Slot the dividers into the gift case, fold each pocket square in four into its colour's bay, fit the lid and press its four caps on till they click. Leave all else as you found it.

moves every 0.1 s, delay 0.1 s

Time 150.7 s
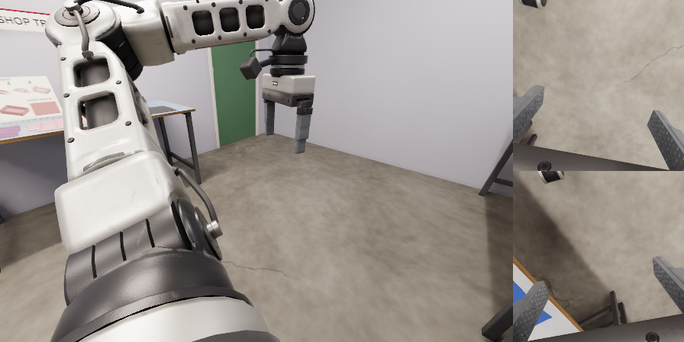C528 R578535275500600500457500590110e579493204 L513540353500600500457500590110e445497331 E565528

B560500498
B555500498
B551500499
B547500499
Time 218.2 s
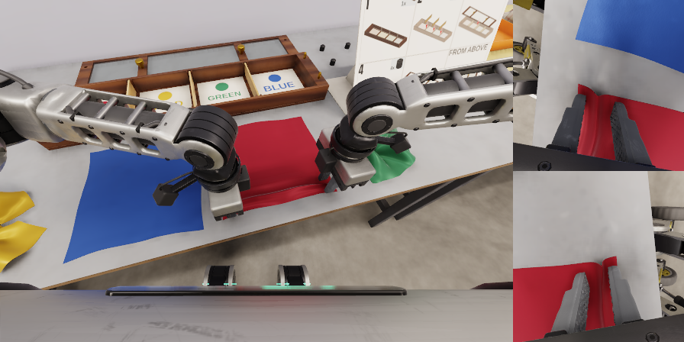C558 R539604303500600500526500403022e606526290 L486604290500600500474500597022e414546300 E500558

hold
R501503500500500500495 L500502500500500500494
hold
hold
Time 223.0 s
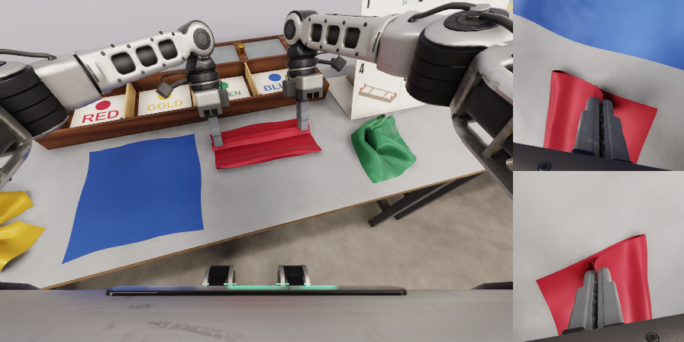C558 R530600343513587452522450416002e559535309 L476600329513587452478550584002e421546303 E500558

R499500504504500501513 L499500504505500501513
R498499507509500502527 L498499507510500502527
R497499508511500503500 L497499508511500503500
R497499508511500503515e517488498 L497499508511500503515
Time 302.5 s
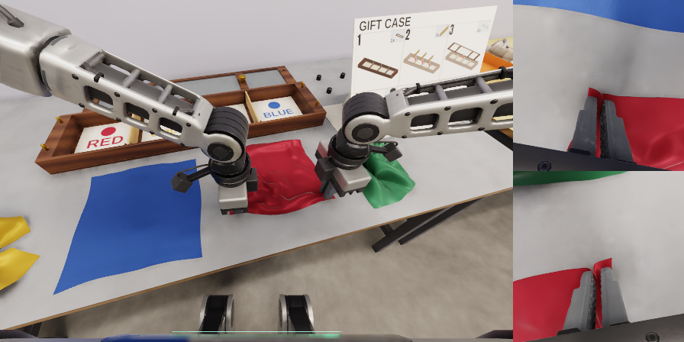C552 R541605313500600501526501404008e603522291 L489605303501600500489500599006e424517304 E500552

R500489502 L499489503500498501500
R500484503500500501495 L500484503500498500495
R499481503 L499482503500498500500e496488496
R498475506 L498476505500498500500e494484494
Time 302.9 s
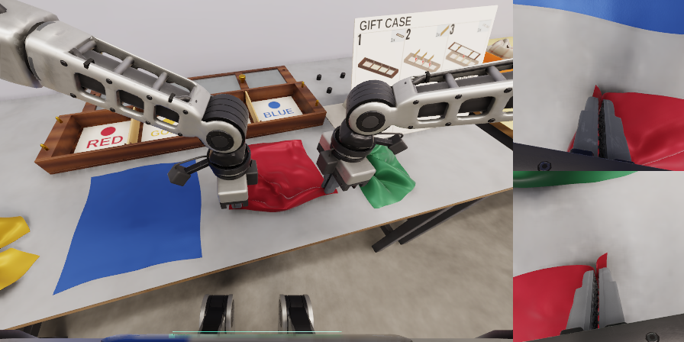C552 R541599314499600501526501404002e604519289 L488599304500600500486500599002e423513302 E500552

R498469508 L497469506500498500500e491484493
R497466510 L496466506500498500500e490483492
R497466510 L496466507499498500500e491483491
R497466510 L497466507499498500500
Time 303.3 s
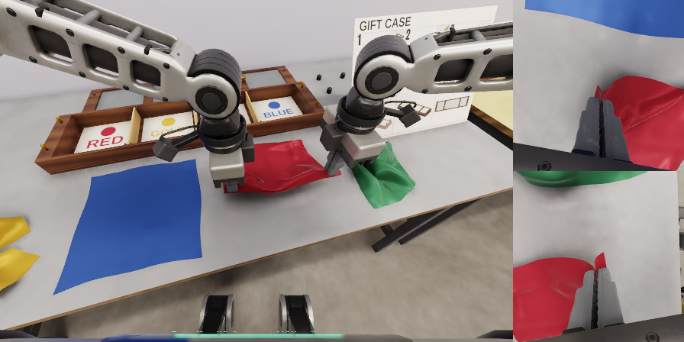C552 R539584318499600500526501404002e604513288 L487585307500600500483500599002e419506299 E500552

R497466509 L497466507500498500500
R497466509e494483499 L497466507500498500500
R497466510 L496466507500498500500
R497466510 L496466507500498500500
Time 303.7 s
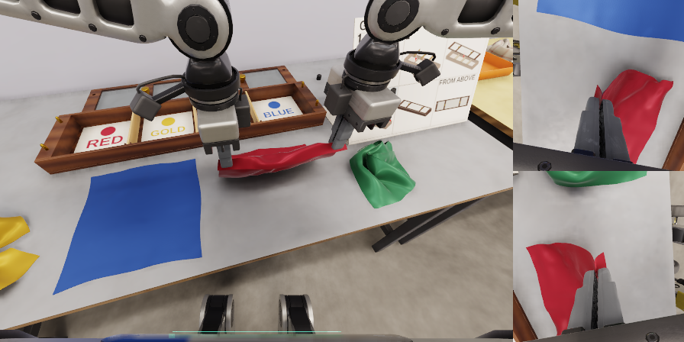C552 R538569322499600501526501404002e601507287 L485569310500600500480500598002e416500295 E500552

R497467509 L497466507500498500500
R497466509 L497466507500498500500e499486491
R498466509 L496466507500498501500e500485491
R498466510 L496466507500498501500e501488493
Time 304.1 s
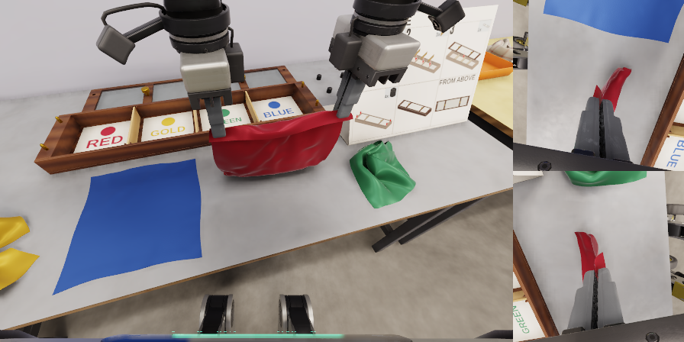C552 R537554326499600500526501404002e598501287 L484554313500600500477500597002e415494291 E500552

R497466510 L497467507500498500500e501489494
R497466510 L497467508500498500500e502489494
R497468509 L497468507500498500500e503490494
R498481505 L498480504
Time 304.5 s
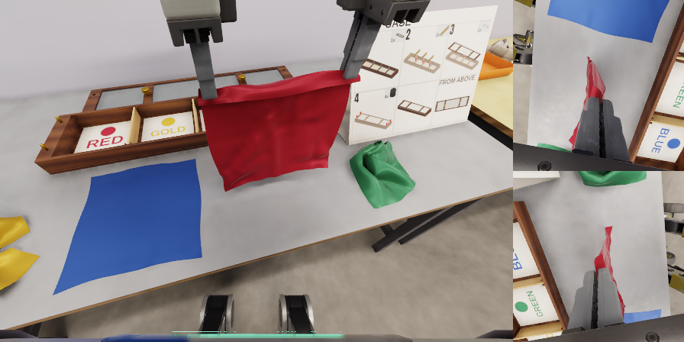C552 R535539330499600500526500404002e593496288 L482539316500600500474500597002e416490288 E500552

hold
hold
hold
hold
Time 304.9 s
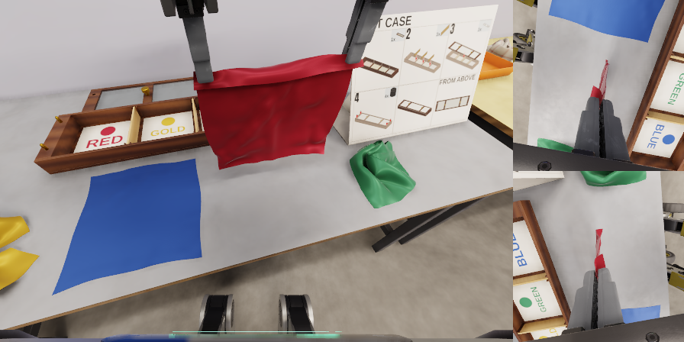C552 R535537330500600500526501404002e593495288 L482537316500600500474500597002e416489288 E500552

hold
R501500501 L500501500
hold
hold
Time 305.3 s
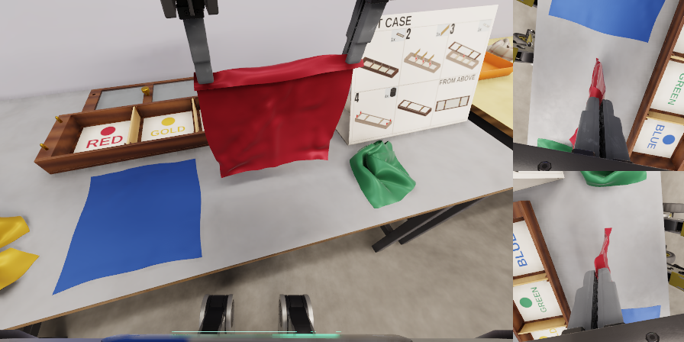C552 R536537331499600500526501404002e593495288 L482538316500600500474500597002e416489288 E500552

hold
hold
hold
R501504492 L502504492
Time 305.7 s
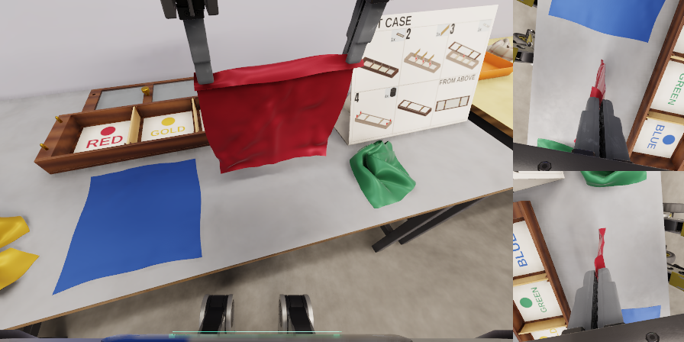C552 R536537331499600500526501404002e593495288 L482538316500600500474500597002e416489288 E500552

R503508484 L504507484
R505509481e512500491 L505508480
R505509481 L505508481
R505509481 L505509481
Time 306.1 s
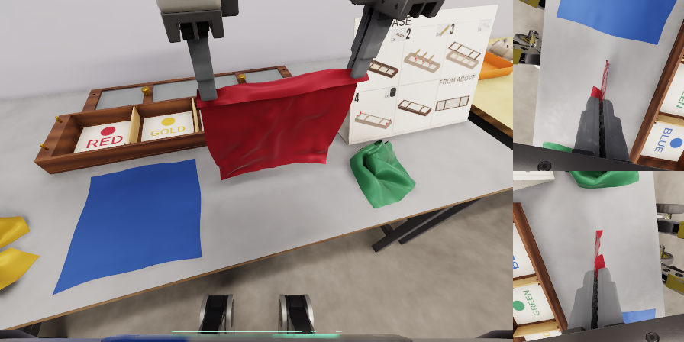C552 R537541323500600501526501404002e598496284 L484541309500600500474500597002e415489288 E500552

R504508482 L506509481
R504508482499500499500 L505508481
R505509481 L505508482e502495497
R505509481 L505508482
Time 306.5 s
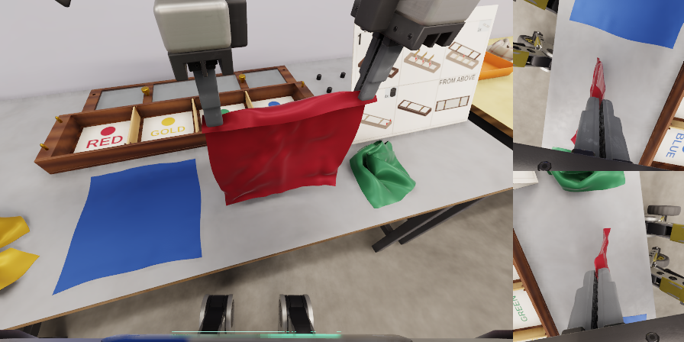C552 R539545315500600500526500404002e603497281 L487545300500600500474500597002e416488287 E500552

R504509483 L505508483
R502508492 L502508491
R500508501 L499509501
R499509505 L498509506
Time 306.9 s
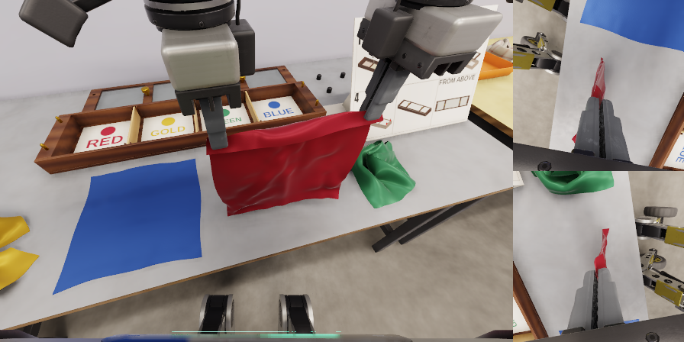C552 R540549311500600500526500404002e605499280 L487549296500600500474500597002e416488287 E500552

R498509507 L498509507
R497509511e495500505 L498508510
R496508515 L496508515
R496508516 L495509517
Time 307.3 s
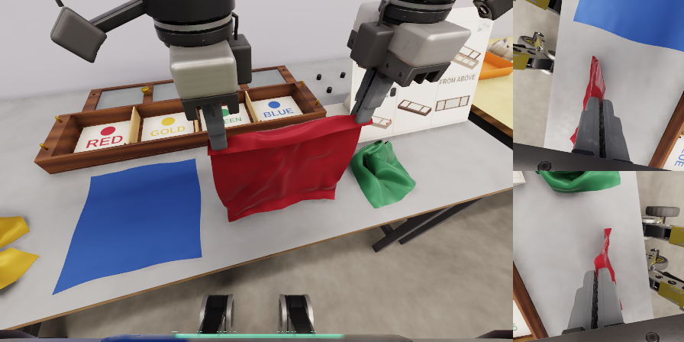C552 R539552315501600500526500404002e603500282 L486552301500600500474500597002e415491289 E500552

R495509516 L495510516
R495510516 L496510516
R496511517 L496511516
R496512516 L496512517e500504503
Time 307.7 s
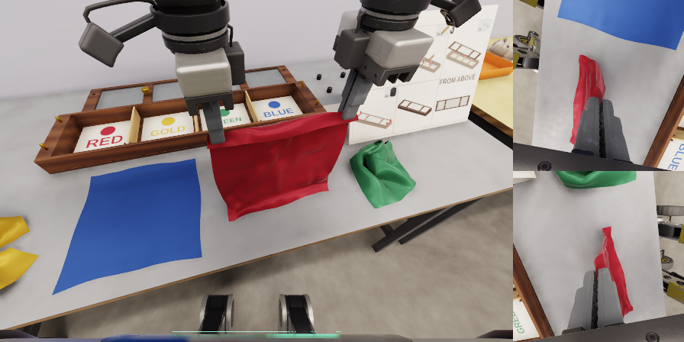C552 R537557323500600500526499404002e599502287 L484557308500600499474501597002e415495291 E500552

R496513516 L496513517e500504503
R496514516 L496513516e500508505
R496515517 L496515516
R495516517 L495516516
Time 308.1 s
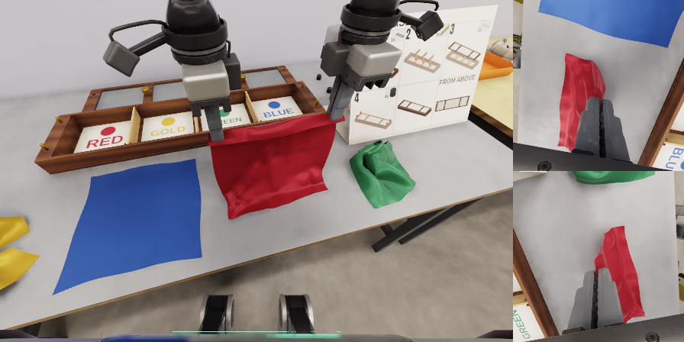C552 R535563330500600500526500404002e596505291 L483563316500600499474501597002e415498293 E500552

R496516516 L495516516
R496515516 L496515516
R496516516 L496516516
R496516516e489505508 L496516516
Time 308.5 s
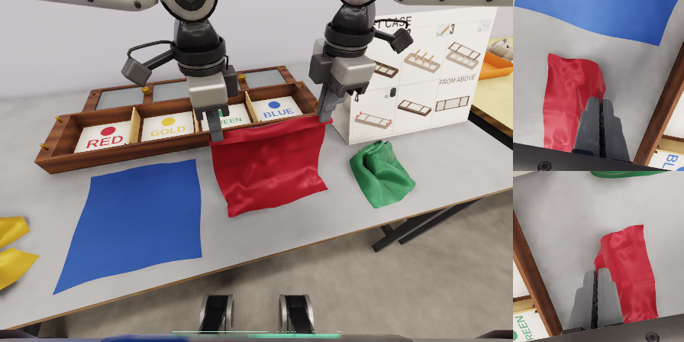C552 R533570337500600500526499404002e591509295 L480570323500600499474501597002e415503295 E500552

R496515517 L495516517
R495515517 L495515516
R495516516 L496516516e503506504
R496516516 L496516516
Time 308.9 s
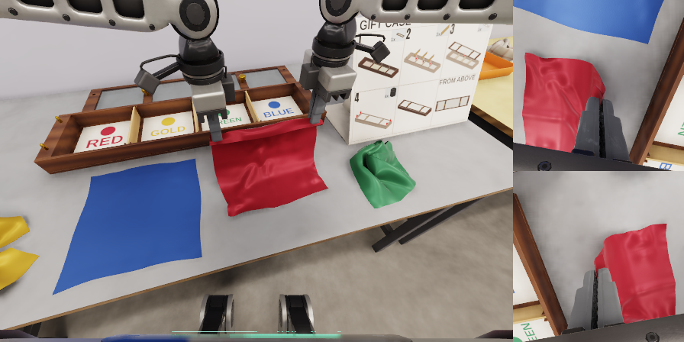C552 R531577344501600500526499404002e586512299 L478577330500600499474501597002e416507297 E500552

R496516516 L496515517
R496516516 L495516517
R496514515 L496515515
R497508509 L498509509
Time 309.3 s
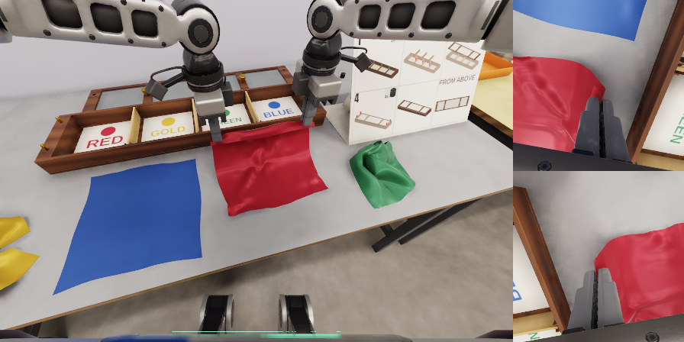C552 R530584351500600500526500404002e581517302 L477584337500600499474501597002e417512300 E500552

hold
R500500500
hold
hold
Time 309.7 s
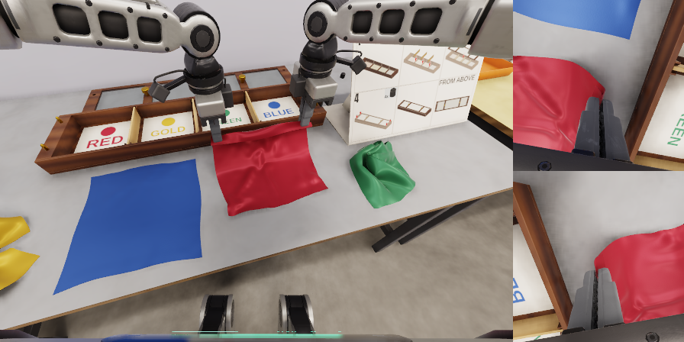C552 R529585352500600500526500404002e580517303 L476585338500600500474500597002e418512300 E500552

hold
R500499500 L500499500
hold
R500499500 L500499500
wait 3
R503504488 L504504483
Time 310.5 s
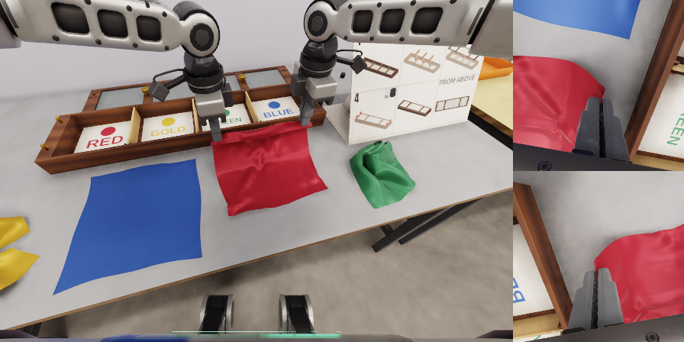C552 R529585352500600500526500404002e580517303 L476585338500600500474500597002e418512300 E500552

R506508476 L509509468
R508508471e522496490 L510509465e498495497
R508509471e521497489 L508509469
R508513471e519500490 L507513472
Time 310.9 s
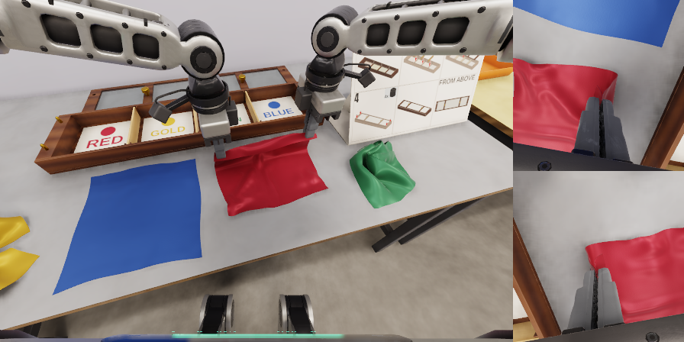C552 R532588341500600500526500404002e589516299 L480588324500600500474500597002e416510299 E500552

R507516473e515501492 L508516473
R507518475 L507518475
R506520477 L506519477
R505519481 L505519481
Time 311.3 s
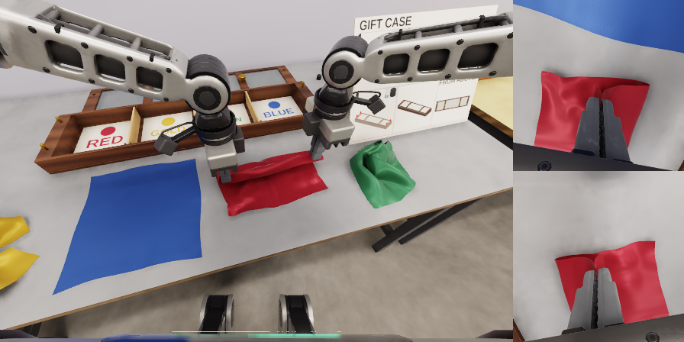C552 R535596329500600500526500404002e595518296 L483596313500600500474500597002e418512300 E500552

R504517486 L504517485
R502513491 L502513491
R501510496 L501510496
R500508501 L499508501
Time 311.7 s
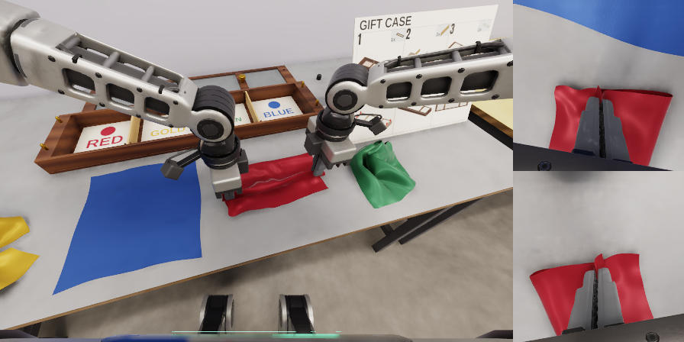C552 R537602325500600500526500404002e596521295 L484602308500600500474500597002e420515302 E500552

R499508504 L499507505
R499507503 L499506504
R500505501500500500510 L500505500500500500510
R501504499500500500507 L501503498500499500507
